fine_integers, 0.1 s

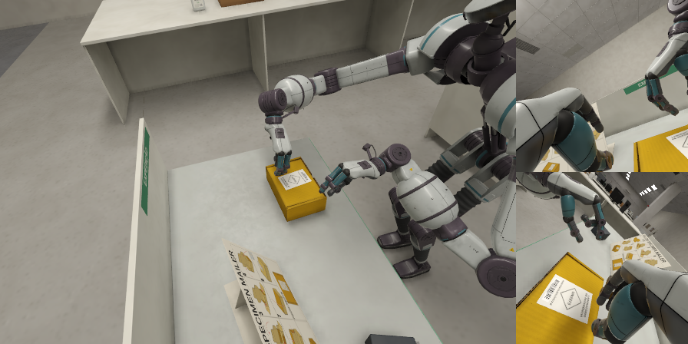R 774 -23 141, 17 9 -98, -6 99 8, 27, tips 22 35 153, 30 82 154, 5 82 154. L 636 146 159, 73 12 -67, -62 -29 -73, 23, tips 21 -28 153, 22 -88 155, 8 -54 93. Base. Camera 913 740 904, -5 -70 -71, -98 15 -8
77356,-2349,14103,-730,29632,1306,2699,2178,3451,15337,3022,8170,15442,544,8211,15443,63588,14559,15908,-20058,14053,-7799,2295,2093,-2786,15337,2208,-8824,15491,827,-5417,9301,0,0,0

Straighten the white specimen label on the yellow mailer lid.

77403,-2446,14047,-730,29641,1313,2723,2238,3417,15342,3024,8164,15444,541,8203,15445,63700,14402,15822,-20058,14007,-7738,2335,2112,-2748,15340,2158,-8844,15486,829,-5408,9273,11,-30,-2
